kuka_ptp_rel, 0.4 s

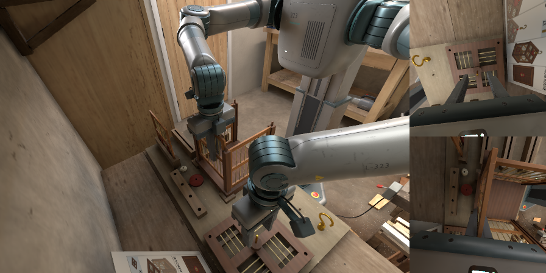R joints 95 -6 -103 69 -80 79 -21, 624 144 167, -1 0 -100, -100 -7 1, 5. L joints 94 51 -109 88 93 -74 -49, 652 388 121, 0 0 -100, 100 7 0, 56. Torso joints 794. Base. Camera 826 526 623, -31 -69 -65, -87 48 -9

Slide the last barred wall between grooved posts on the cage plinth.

R: PTP_REL {A1 -1.63, A2 -0.33, A3 -1.53, A4 -0.53, A5 -0.88, A6 -1.82, A7 -0.06}
R: GRIP(0.0)
